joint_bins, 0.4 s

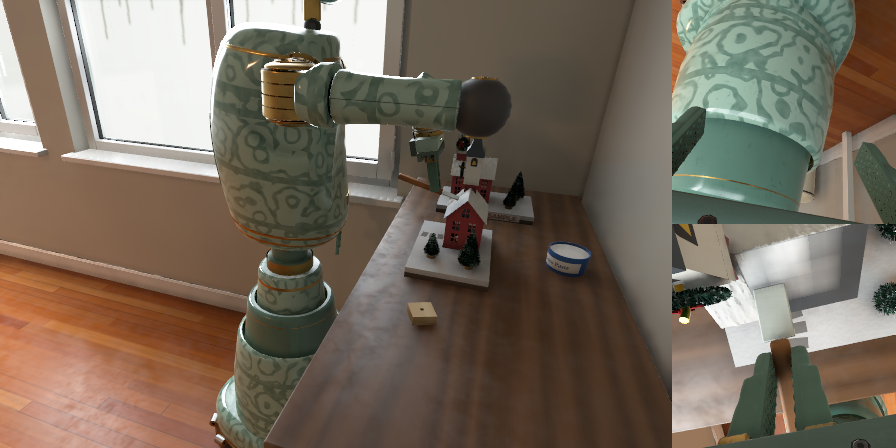R joints 96 17 -95 124 -141 114 84, 358 -33 989, 21 -5 -98, -25 -97 0, 13. L joints -42 18 14 93 -136 78 -149, 45 292 626, -1 -58 -82, 100 0 -1, 110. Torso joints 339. Base. Camera 203 -1008 1323, -7 91 -41, 100 9 1

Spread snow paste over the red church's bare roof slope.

127 136 127 136 128 127 129 1 128 128 128 128 128 128 128 255 128 128 128 128
